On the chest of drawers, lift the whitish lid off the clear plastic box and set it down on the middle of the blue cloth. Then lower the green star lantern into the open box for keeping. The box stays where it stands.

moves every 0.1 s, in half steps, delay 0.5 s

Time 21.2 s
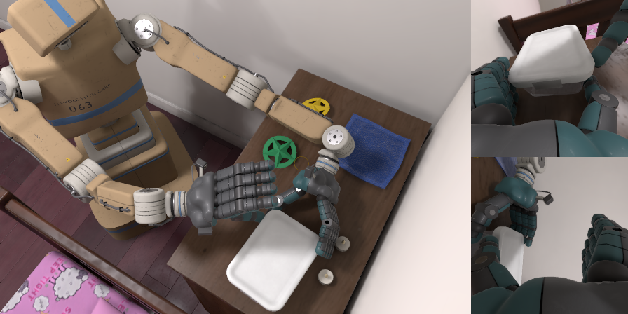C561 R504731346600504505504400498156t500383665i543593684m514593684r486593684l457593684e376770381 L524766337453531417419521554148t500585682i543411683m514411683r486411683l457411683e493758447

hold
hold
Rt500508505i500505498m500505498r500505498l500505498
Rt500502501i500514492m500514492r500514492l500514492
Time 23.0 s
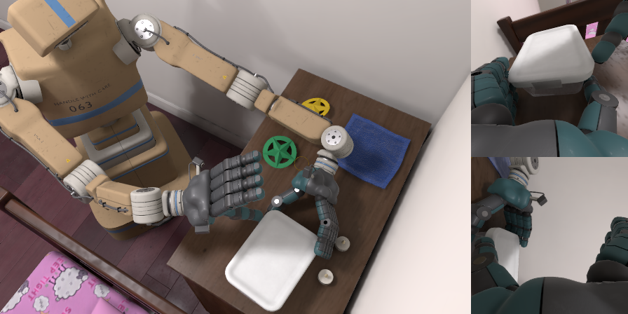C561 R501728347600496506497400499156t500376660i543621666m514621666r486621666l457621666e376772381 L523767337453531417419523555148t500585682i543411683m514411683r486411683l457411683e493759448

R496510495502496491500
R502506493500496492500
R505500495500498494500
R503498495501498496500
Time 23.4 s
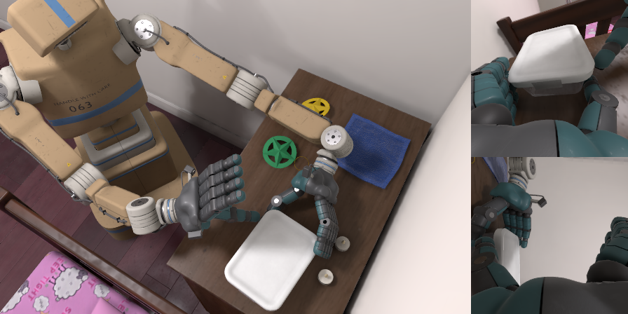C561 R495733347598483509484401498156t500377661i543621666m514621666r486621666l457621666e371783384 L523767337453531417420523555148t500585682i543411683m514411683r486411683l457411683e493759448

R500496500
hold
hold
Rt500499500
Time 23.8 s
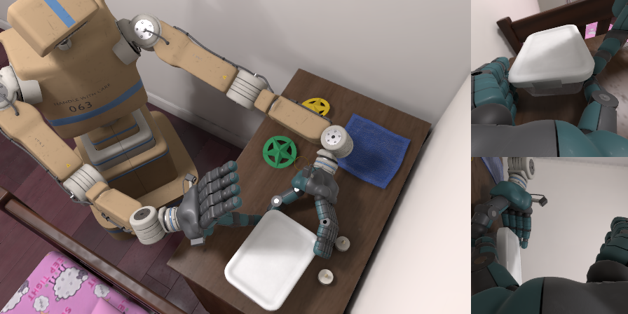C561 R496736345597477512477403497156t500377661i543621666m514621666r486621666l457621666e370784384 L523767337453531417420523555148t500585682i543411683m514411683r486411683l457411683e493759448

Rt500499499
R499494502
R500494500
R500492500
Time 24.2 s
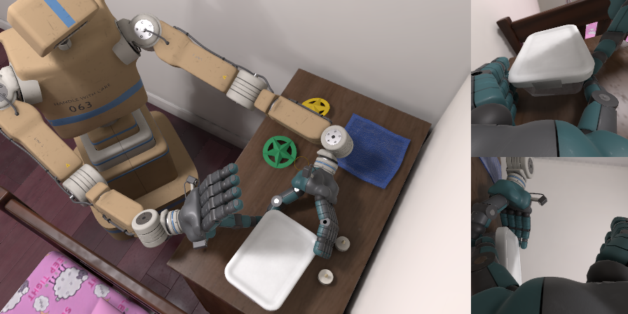C561 R497736345596476512476403497156t500377661i543621666m514621666r486621666l457621666e371783383 L523767337453531417420523555148t500585682i543411683m514411683r486411683l457411683e493759448

R498490501t500500499
R498488501
R498488501
hold
hold
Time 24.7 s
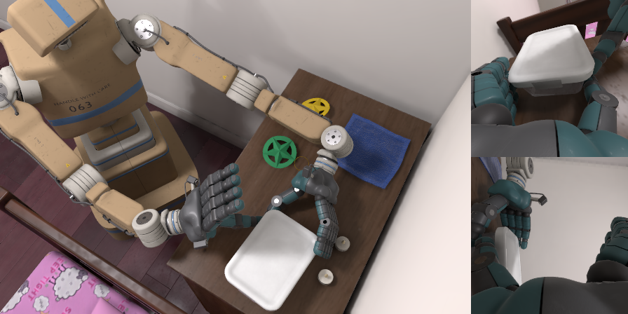C561 R497736344596476512477403496156t500376660i543621666m514621666r486621666l457621666e371782383 L523767337453531417420523555148t500585682i543411683m514411683r486411683l457411683e493759448

Rt500498498
hold
hold
R497486505 L491500507
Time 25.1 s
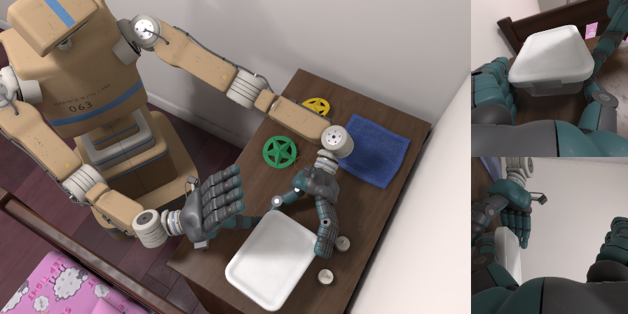C561 R498735344597477512477403495156t500377661i543621666m514621666r486621666l457621666e371781382 L523766337453531417419523555148t500585682i543411683m514411683r486411683l457411683e493759448

R497482505t500497498 L491502507
R497480503
R497480503 L491504507
R497480503
R497480503t500502501 L491506507
Rt500503502
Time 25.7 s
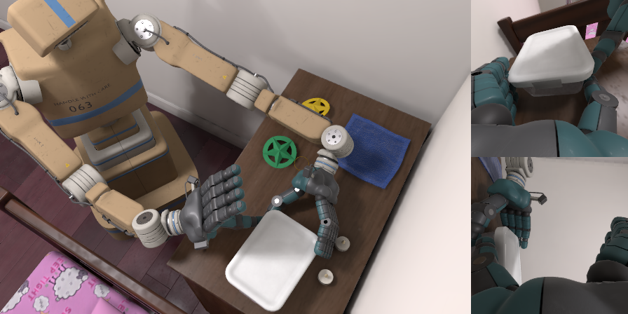C561 R498735344597477512478403495156t500377661i543621666m514621666r486621666l457621666e371781382 L523766337453531417419523554148t500585682i543411683m514411683r486411683l457411683e493759448

Rt500504503
Rt500504503
Rt500505503
R497482505
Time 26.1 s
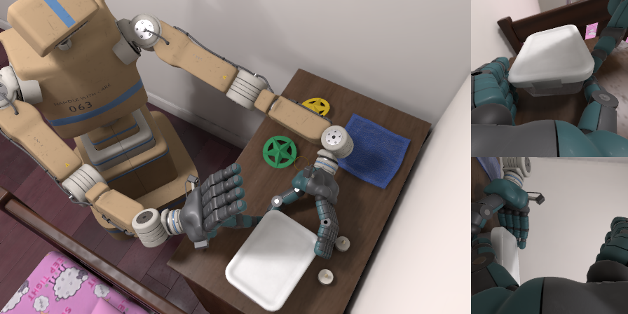C561 R498733343597477512478403495156t500373658i543621666m514621666r486621666l457621666e371780382 L523767337453530417419522554148t500585682i543411683m514411683r486411683l457411683e493759448

R497478505t500506503
R497472505 L491508507
R497468505t500504502 L491510507
R499484502 L493502504i500507502m500507502r500507502l500507502
R496488501t500497498 L493504504t500490502i499506502m500507502r500507502l500507502
R496488501t500496497 L491504505t500491501i499506502m501507502r500508502l500508502
R499490502t500496497 Lt500490501i498506501m501508502r500509502l500509502
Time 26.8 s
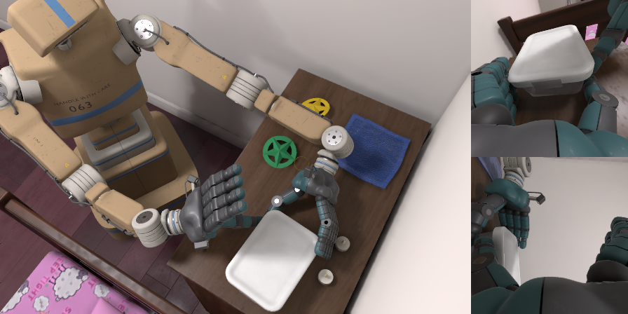C561 R498734343597478512479402495156t500376660i543621666m514621666r486621666l457621666e371780381 L523766337452530417419521554148t500585682i543411683m514411683r486411683l457411683e493759447

Rt500496497 Lt500490501i498505501m502508502r500510502l500510502
Rt500496497 Lt500490501i497504501m502508502r500510502l500510502
Rt500495497 Li497503501m503508502r500510502l500510502
Rt500496497 Lt500490500i496502500m503507501r500511502l500510502
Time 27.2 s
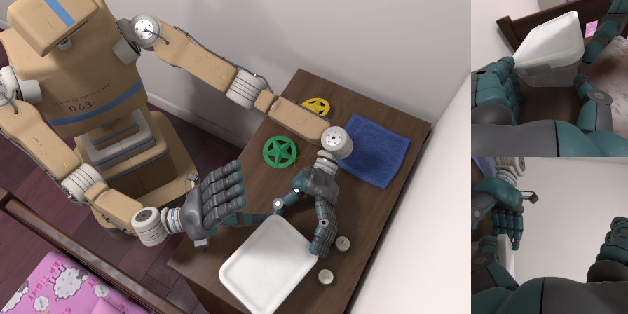C561 R498730343597477512477403496156t500381664i543621666m514621666r486621666l457621666e372778381 L523768337453530417420524555119t500566686i543421686m514421686r486421686l457421686e492759448

Li495500500m504506501r500511502
R495494504499500496500t500499499 Lt500484500i495500500m505507501r500510502l500511502
Lt500487500i494497499m505506501r500510501
Rt500500499 Li494496499m506506501r500510501l499510501
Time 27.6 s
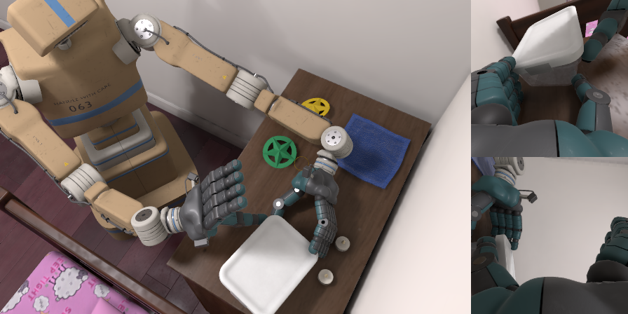C561 R498729343597477512477403496156t500379662i543621666m514621666r486621666l457621666e372777380 L523768337453530417420524554113t500562687i543423686m514423686r486423686l457423686e493760448

Rt500501501 Lt500494500i493494498m507504500r500510501l499508501
Lt500498500i496492498m504502500l499506501
R488494510 L496498509t500501500i497496499m503501500r500504501l499503501
R477492521 L500490515502500501500t500502500i500499500m500499500r500499500l500499500
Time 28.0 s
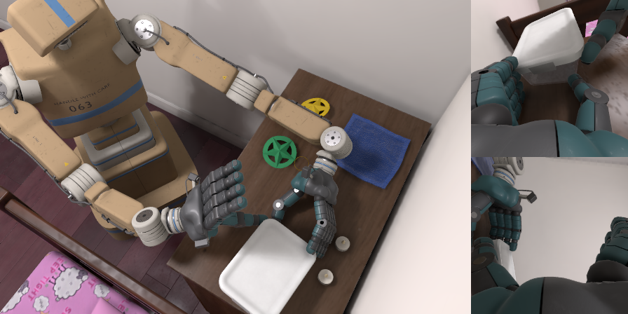C561 R499729343596476512476403496156t500375660i543621666m514621666r486621666l457621666e372777380 L523768337453530417420525554098t500552687i543428687m514428687r486428687l457428687e493760448

R470492527 L502482520504498499500t500503500i500498500m500498500r500498500l500498500
R471492529 L504476522508498498500t500504499i500497500m500497500r500497500l500497500
R472492527 L504472522511496495500t500502499i500495500m500495500r500495500l500495500
R473492522 L503468518510496493500t500501496i500490500m500490500r500490500l500490500
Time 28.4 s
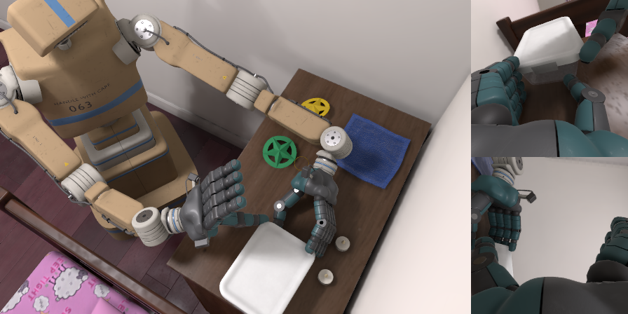C561 R499729343596475512476403497156t500376661i543621666m514621666r486621666l457621666e372777381 L523768337453530417420525554089t500545687i543430688m514430688r486430688l457430688e493760448

R475492522 L502468516512496492500t500505494i500480495m500480495r500480495l500480495
R478492519 L499462513512498492500t500513495i500475491m500475491r500475491l500475491
R482492516 L496462509514498492500t500522495i500475487m500475487r500475487l500475487
R483494515500500500500 L493460504514496492500t500529497i500482490m500482490r500482490l500482490
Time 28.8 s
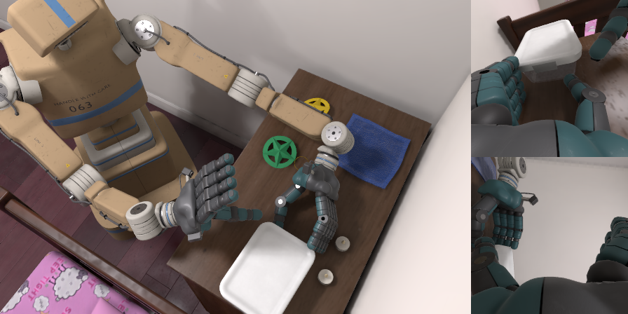C561 R494728347596476512476403497156t500376661i543621666m514621666r486621666l457621666e371783383 L524766340454533418420524555093t500547687i543428688m514428688r486428688l457428688e494760450

R483494515 L489464499514496492500t500534498i500479487m500479487r500479487l500479487
R485496515 L486466494512498492500t500532499i500483490m500483490r500483490l500483490
R488496510 L482470488510498493500t500525498
R490496507 L482474488510498493500t500520494
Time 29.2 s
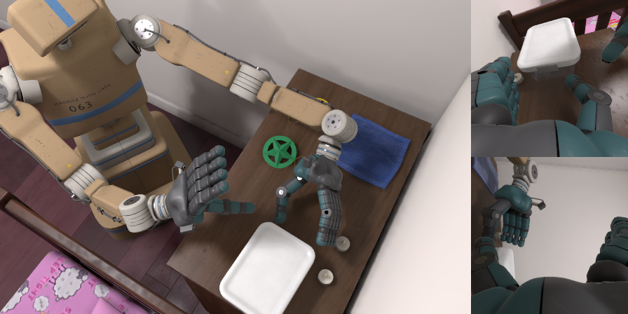C561 R489727351596475512476403497156t500376661i543621666m514621666r486621666l457621666e369788386 L526760342458543420420524555116t500551683i543409684m514409684r486409684l457409684e495755451

R491494507 L483478490511498495500t500520489
L483482492509498495500t500520487
L488486495505498496500i500500499m500500499r500500499l500500499
R497496503 L494492500
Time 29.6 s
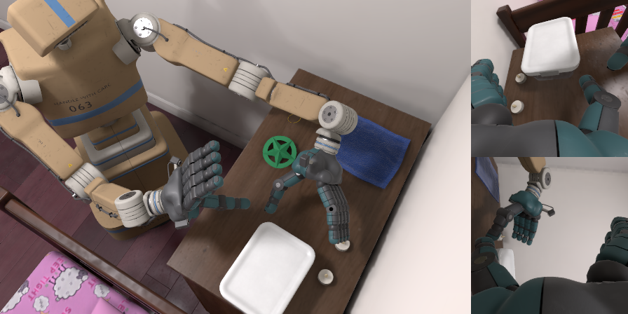C561 R486727354596476512476403497156t500376661i543621666m514621666r486621666l457621666e368791389 L525753342462554425420522556156t500588681i543381668m514381668r486381668l457381668e494747446

hold
hold
hold
hold
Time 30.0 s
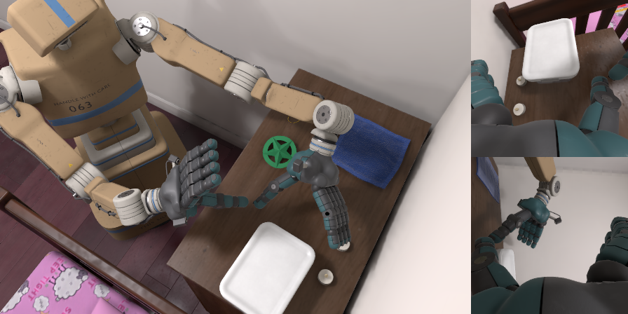C561 R486727355596475512476403497156t500376661i543621666m514621666r486621666l457621666e368791389 L522749339465560428420521556156t500607673i543379666m514379666r486379666l457379666e492743442

hold
R494496502
L497498503
hold
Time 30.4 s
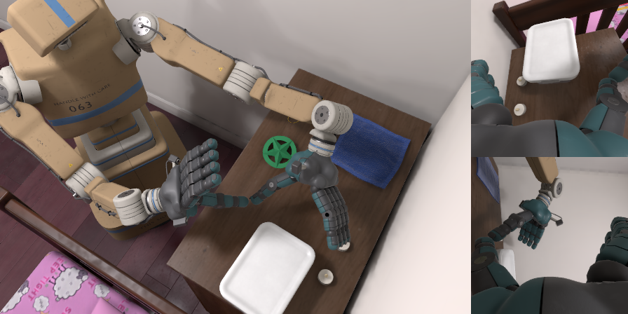C561 R486727355596475512476403497156t500376661i543621666m514621666r486621666l457621666e368791389 L522749339466561429420521556156t500616667i543380666m514380666r486380666l457380666e491742441

hold
R493494504 L492494502t500498501i500501500m500501500r500501500l500501500
R471492508495502497500 L489496497t500494505i500507504m500507504r500507504l500507504
R447490511491506496500 L487498489499498498500i500512508m500512508r500512508l500512508
R427490514487508497500 L482500482499496498500t500495504i500511508m500511508r500511508l500511508
R416488519484510496500 L479498479500496500500t500497502i500500499m500500499r500500499l500500499
R412490521484510496500 L478500475500496500500t500491506i500503501m500503501r500503501l500503501
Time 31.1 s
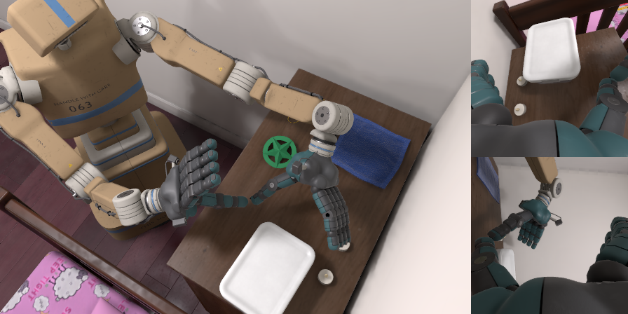C561 R485727355596475512476403497156t500376661i543621666m514621666r486621666l457621666e368791389 L522749339466561429420521556156t500616667i543380666m514380666r486380666l457380666e491742441

R413492522486512496500 L480500474500496500500t500498501i500503502m500503502r500503502l500503502
R413494522487512497500 L478502475500496500500
R413494522487512497500 L479502477
R415494524487514497500 L481504483
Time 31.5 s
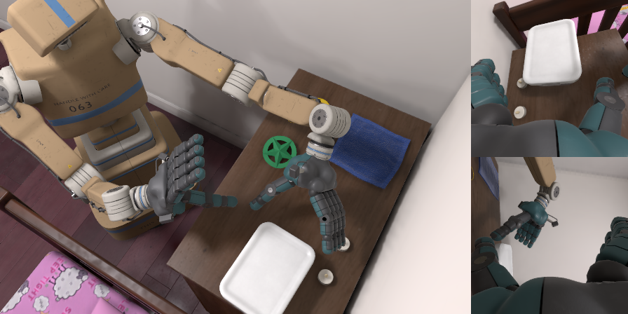C561 R474725357596475509474404505156t500376661i543621666m514621666r486621666l457621666e363799392 L520750335467561428419521555156t500611671i543391674m514391674r486391674l457391674e490743439

R420494525489514497500 L484506486
R435494520491510498500 L490506493
R450496516494508500500 L490504494
R473498508 L491500498
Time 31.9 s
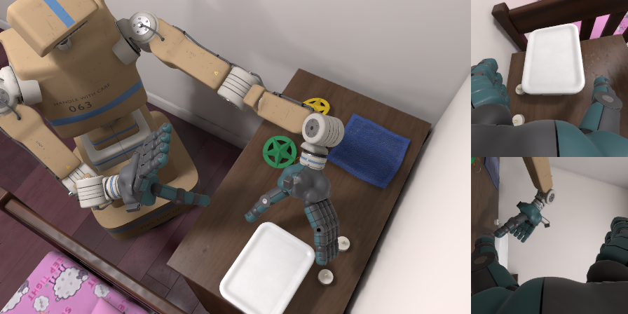C561 R457725361596473503473405516156t500376661i543621666m514621666r486621666l457621666e358806397 L517750330469562428418521553156t500608673i543393675m514393675r486393675l457393675e488742436

R489496505
hold
hold
Lt500490505i500504503m500504503r500504503l500504503
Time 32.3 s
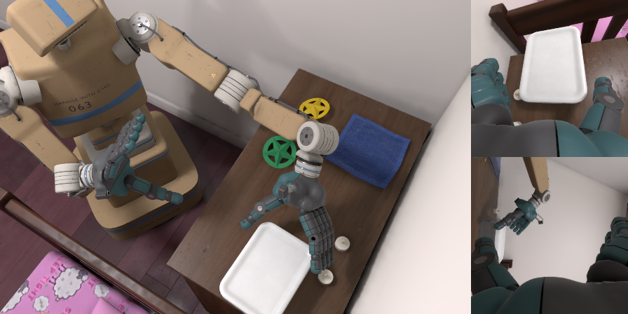C561 R441724366596472496474407527156t500376661i543621666m514621666r486621666l457621666e352813403 L515752326469562428418521553156t500609672i543394675m514394675r486394675l457394675e486743434

Lt500488506i500512506m500512506r500512506l500512506
L495496504t500489505i500512506m500512506r500512506l500512506
Lt500490504i500509504m500509504r500509504l500509504
Lt500491503i500506502m500506502r500506502l500506502
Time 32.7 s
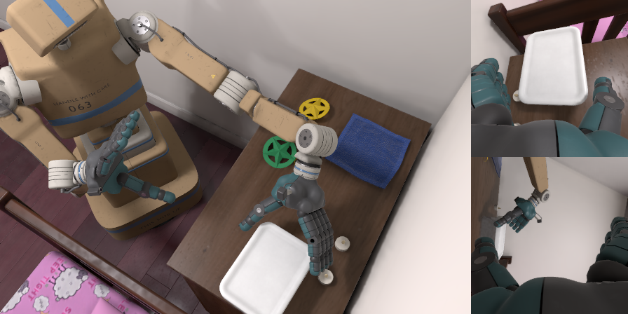C561 R438724366596472494475408528156t500376661i543621666m514621666r486621666l457621666e350814404 L514753325469562427418521553156t500609672i543394676m514394676r486394676l457394676e485743433

Lt500492502i500504501m500504501r500504501l500504501
Lt500492502i500504501m500504501r500504501l500504501
Lt500492502i500504501m500504501r500504501l500504501
Lt500491502i500504501m500504501r500504501l500504501
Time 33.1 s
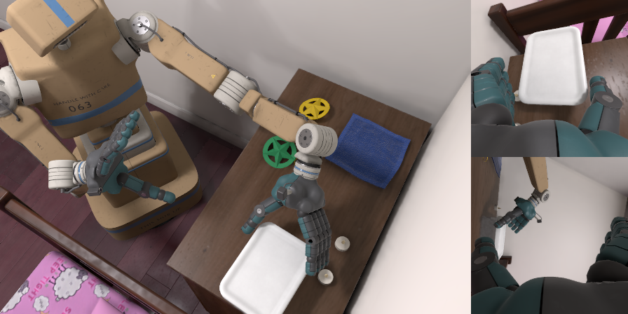C561 R438724366596472494475408528156t500376661i543621666m514621666r486621666l457621666e350814404 L514753325469562427418521553156t500599677i543404681m514404681r486404681l457404681e485743433

Lt500491501i500504500m500504500r500504500l500504500
Lt500491501i500503500m500503500r500503500l500503500
Lt500492500i500504500m500504500r500504500l500504500
Lt500491501i500505501m500505501r500505501l500505501
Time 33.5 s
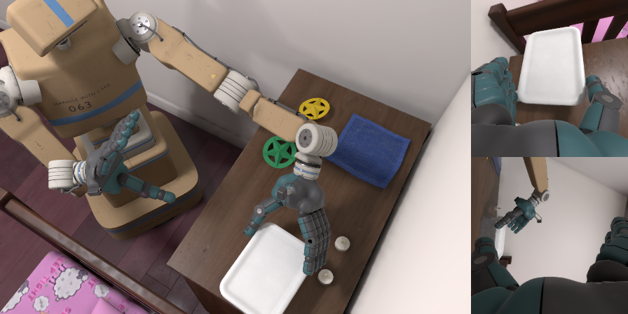C561 R438724367596472494475408528156t500376661i543621666m514621666r486621666l457621666e350814404 L514753325469562427418521553155t500591680i543409683m514409683r486409683l457409683e485743433

Lt500491500i500506501m500506501r500506501l500506501
Lt500489501i500507501m500507501r500507501l500507501
Lt500488501i500507501m500507501r500507501l500507501
Lt500486501
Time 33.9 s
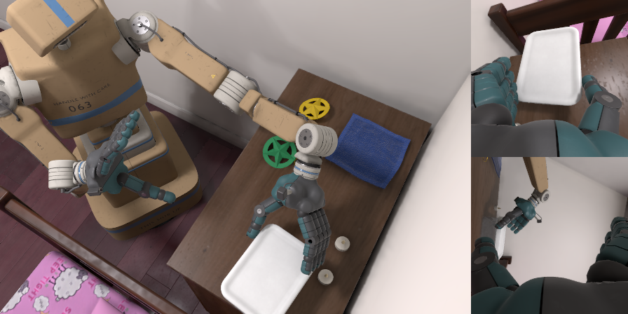C561 R438724367596472494475408528156t500376661i543621666m514621666r486621666l457621666e350814404 L514753325469562427418521553143t500582681i543414683m514414683r486414683l457414683e485743433

Lt500484502i500504502m500504502r500504502l500505502
hold
hold
hold
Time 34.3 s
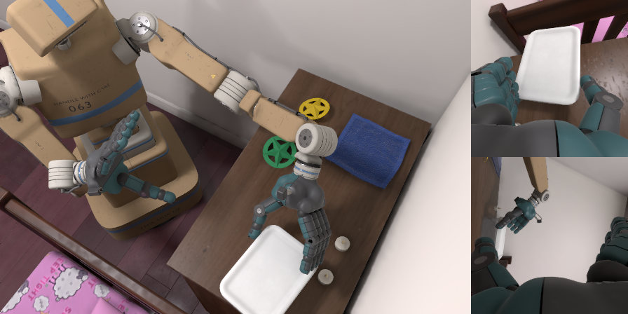C561 R438724367596472494475408528156t500376661i543621666m514621666r486621666l457621666e350814404 L514753325469562427418521553135t500578680i543418683m514418683r486418683l457418683e485743434

hold
Lt500494501i500500499m500500499r500500499l500500499
Lt500501500i500500499m500500499r500500499l500500499
Li500499500m500499500r500499500l500499500
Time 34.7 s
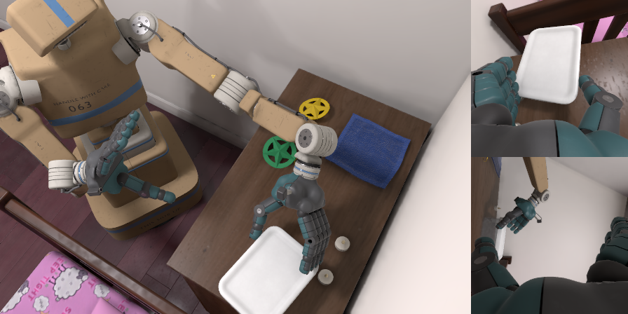C561 R438724367596472494475408528156t500376661i543621666m514621666r486621666l457621666e350814404 L514753325469562427418521553131t500575681i543417684m514417684r486417684l457417684e485743434

Lt500502500i500499501m500499501r500499501l500499501
Lt500502500i500498501m500498501r500498501l500498501
Lt500503500i500497501m500498501r500498501l500497501
Lt500513500i500492500m500492500r500492500l500492500
Lt500516501i500487496m500487496r500487496l500487496
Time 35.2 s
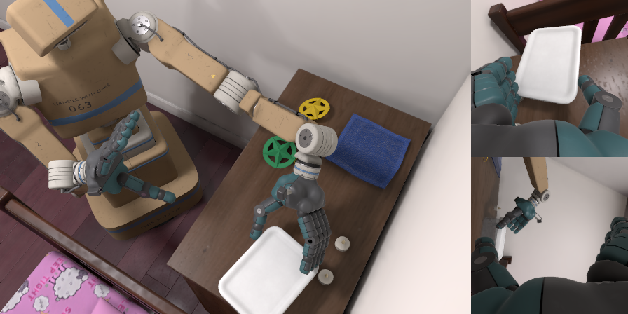C561 R438724366596472494475408528156t500376661i543621666m514621666r486621666l457621666e350814404 L514753325469562427418521553133t500575681i543416683m514416683r486416683l457416683e485743433

L495496504t500519497i500484492m500484492r500484492l500484492
Lt500519494i500486492m500486492r500486492l500486492
Lt500520490i500487491m500487491r500487491l500487491
Lt500516491i500490493m500490493r500490493l500490493
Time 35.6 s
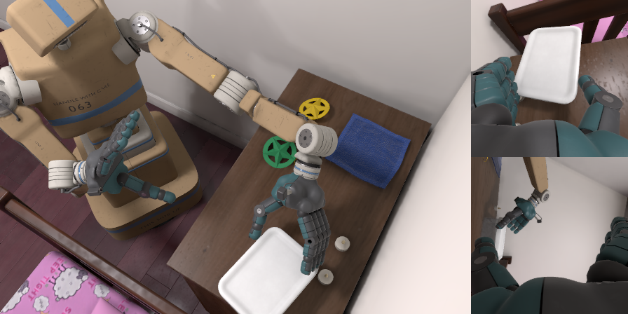C561 R438724366596472494475408528156t500376661i543621666m514621666r486621666l457621666e350814404 L514753325469561427418521553137t500577681i543414684m514414684r486414684l457414684e485743433

Li500495496m500495496r500495496l500495496
Li500499500m500499500r500499500l500499500
Li500502502m500502502r500502502l500502502
hold
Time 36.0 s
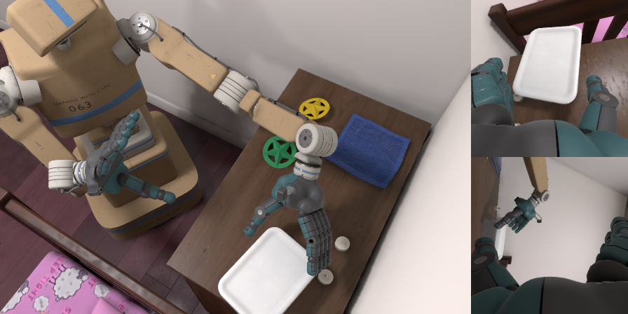C561 R438724366596472494475408528156t500376661i543621666m514621666r486621666l457621666e350814404 L514753325469561427418521553156t500596679i543398678m514398678r486398678l457398678e485743433

L495496504
L494496502498498501500
L496496501
L496496499498500501500
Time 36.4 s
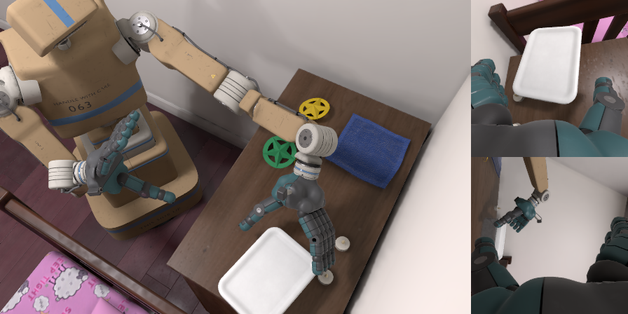C561 R438724367596472494475408528156t500376661i543621666m514621666r486621666l457621666e350814404 L514753325469561427418521553156t500611671i543390672m514390672r486390672l457390672e485743433

L495496497496502501500
L494496493494502502500
L495498491494500502500
L492496488493500504500
L490498488493502504500
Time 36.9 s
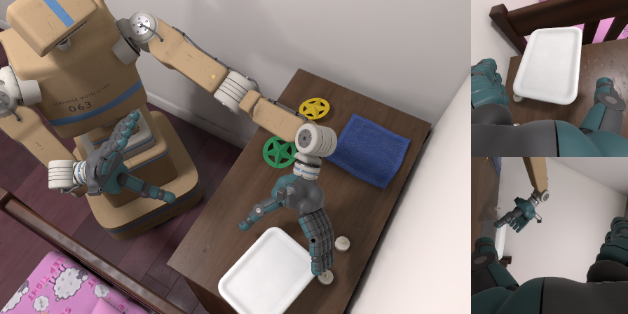C561 R438724367596472494475408528156t500376661i543621666m514621666r486621666l457621666e350814404 L515753325469561427417521552156t500611671i543391674m514391674r486391674l457391674e485743433

L489500489493502504500
L484500488493500504500
L484500488491500505500
L485500492493500504500
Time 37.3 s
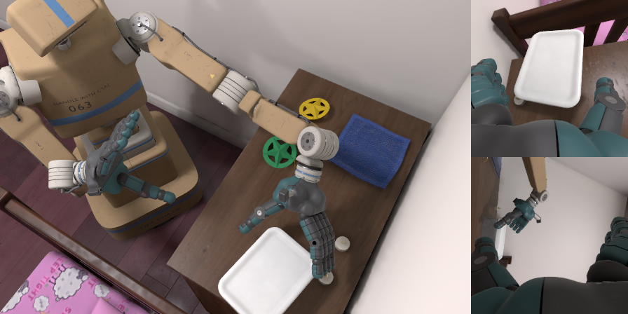C561 R438724366596472494475408528156t500376661i543621666m514621666r486621666l457621666e350814404 L515753322468558425418522552156t500611670i543391674m514391674r486391674l457391674e485742432

L486498496494500502500
L487496499496500501500
hold
L491496507
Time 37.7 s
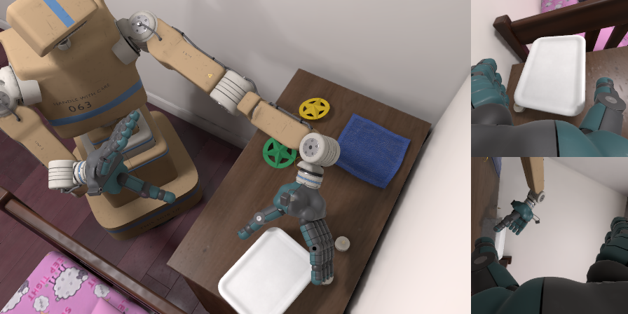C561 R438724366596472494475408528156t500376661i543621666m514621666r486621666l457621666e350814404 L513753319465553423418521552156t500612670i543391674m514391674r486391674l457391674e483740431

hold
hold
hold
hold
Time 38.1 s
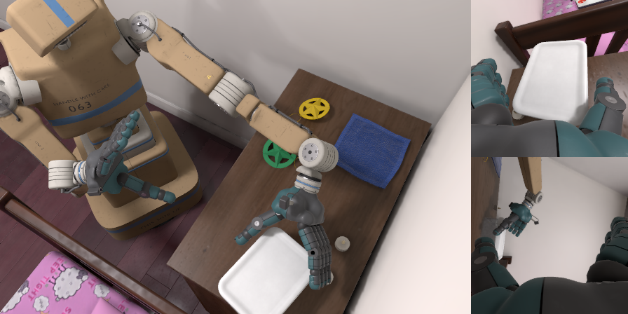C561 R438724366596472494475408528156t500376661i543621666m514621666r486621666l457621666e350814404 L512754316463549421417522552156t500612670i543391674m514391674r486391674l457391674e482740430

L490496509
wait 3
Lt500486507i500504503m500504503r500504503l500504503
hold
Lt500487506i500504503m500504503r500504503l500504503
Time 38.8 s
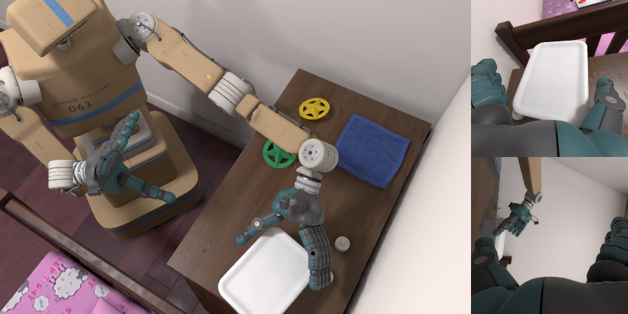C561 R438724366596472494475408528156t500376661i543621666m514621666r486621666l457621666e350814404 L512754316463549421417522552156t500612670i543391674m514391674r486391674l457391674e482740430

Lt500489504i500504503m500504503r500504503l500504503
Lt500490504i500505504m500505504r500505504l500505504
Lt500490503i500506504m500506504r500506504l500506504
Lt500490502i500507504m500507504r500507504l500507504
Lt500490502i500508504m500508504r500508504l500508504
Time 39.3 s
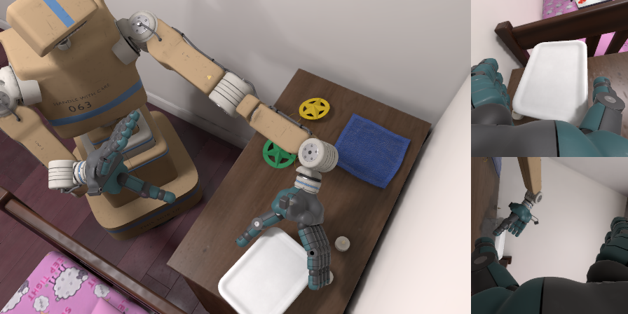C561 R438724366596472494475408528156t500376661i543621666m514621666r486621666l457621666e350814404 L512754316463549421417522552156t500604674i543394676m514394676r486394676l457394676e482740430

Lt500490502i500510504m500510504r500510504l500510504
Lt500486503i500511505m500511505r500511505l500511505
Lt500483505i500511505m500511505r500511505l500511505
Lt500478505i500511504m500511504r500511504l500511504
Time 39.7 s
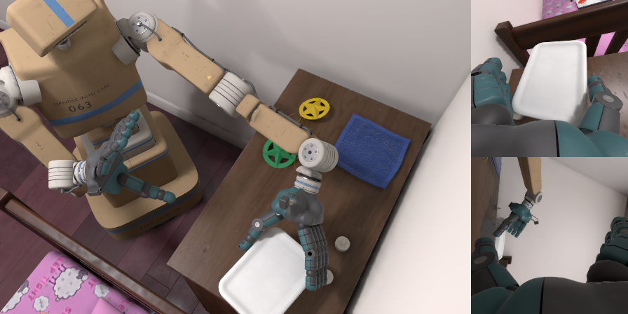C561 R438724366596472494475408528156t500376661i543621666m514621666r486621666l457621666e350814404 L512754316463549421417522552156t500593679i543399680m514399680r486399680l457399680e482740430

Li500512504m500512504r500512504l500512504
R498498501 L493498512498498501500i500511504m500511504r500511504l500511504
L495498518498496501500
L499496527500492500500
